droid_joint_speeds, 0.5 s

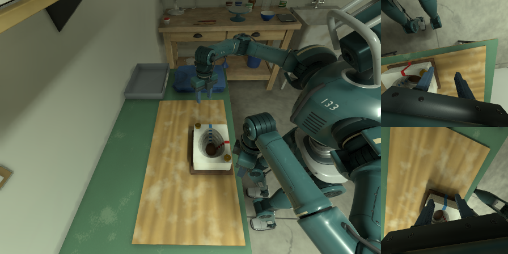R joints 92 38 -78 93 -87 103 111, 488 -177 202, 0 0 -100, -83 -56 0, 50. L joints 105 50 -90 122 -76 95 -132, 366 176 201, 0 0 -100, 41 91 0, 50. Torso joints 429. Base. Camera 516 463 749, 4 -64 -76, -100 -2 -4

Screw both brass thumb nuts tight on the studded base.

done
